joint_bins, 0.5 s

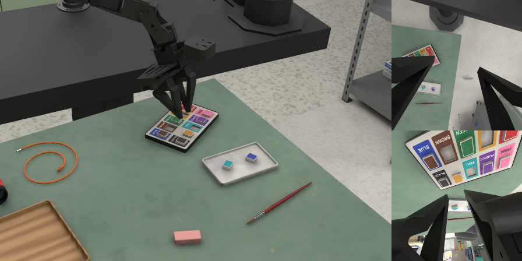R joints 56 42 62 -14 54 33, 436 18 70, 38 21 -90, -49 87 0, 25. L joints 47 7 81 4 95 46, 311 178 237, -9 0 -100, 3 100 0, 66. Camera 1256 -425 719, -69 40 -60, 46 88 5

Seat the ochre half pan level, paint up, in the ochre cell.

129 132 141 118 97 123 97 128 128 128 128 128 128 255
